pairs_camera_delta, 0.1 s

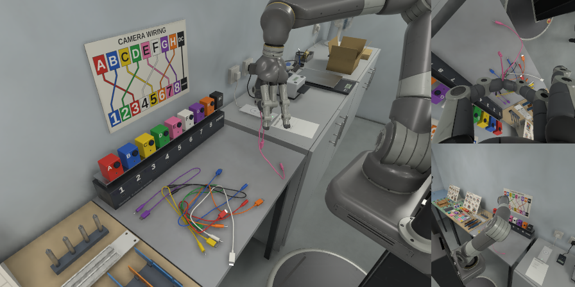R 155 -111 837, -6 85 53, 27 52 -81, 0, tips 0 -11 159, 30 108 170, 0 8 161, -30 94 177. Base. Camera 1558, 1 -80 -60

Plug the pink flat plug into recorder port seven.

position x=-19 y=+9 z=+28 rotation rx=+0.0 ry=-2.2 rz=-0.4 thumb thumb_x=+0 thumb_y=+11 thumb_z=-7 index index_x=+0 index_y=-1 index_z=+1 middle middle_x=+0 middle_y=-17 middle_z=-11 ring ring_x=+0 ring_y=+1 ring_z=-1 | base forward=+0 left=+0 turn_left=+0.0
